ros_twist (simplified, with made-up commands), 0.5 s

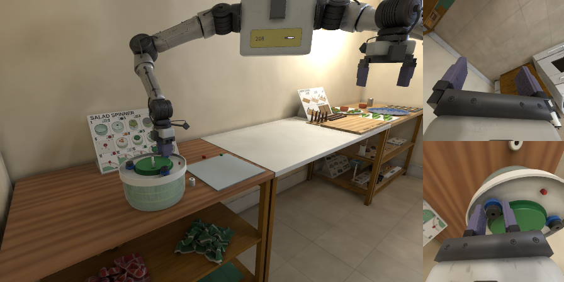R 349 -433 161, 0 0 -100, 65 76 0, 33. L 445 270 445, 0 0 -100, 0 100 0, 94. Base. Camera 1171 -84 498, -93 -17 -32, -18 98 -1

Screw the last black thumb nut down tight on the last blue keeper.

right_twist: {linear: {x: 0.001, y: 0.001, z: 0.000}, angular: {x: 0.00, y: 0.00, z: 2.02}}
right_gripper: {position: 0.033}
left_twist: {linear: {x: 0.000, y: 0.000, z: 0.000}, angular: {x: 0.00, y: 0.00, z: 0.00}}
left_gripper: {position: 0.094}
cmd_vel: {linear: {x: 0.000, y: 0.000}, angular: {z: 0.000}}
